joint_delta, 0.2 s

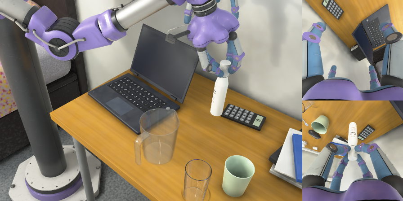R joints 51 0 72 47 -124 -10, 809 -240 295, 39 7 -92, 52 81 28, 25, tips 0 -22 179, 22 0 179, 0 23 179, -23 0 179. L joints 76 -22 38 59 -153 148, 738 -6 374, 0 0 -100, -43 -90 0, 195, tips 0 110 179, 110 0 179, 0 -110 179, -110 0 179. Camera 712 -975 742, -12 77 -63, 99 16 1

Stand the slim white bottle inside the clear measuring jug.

R489523587611366589485t500514493i481501490m499482491r520500490 L500500501500500500500
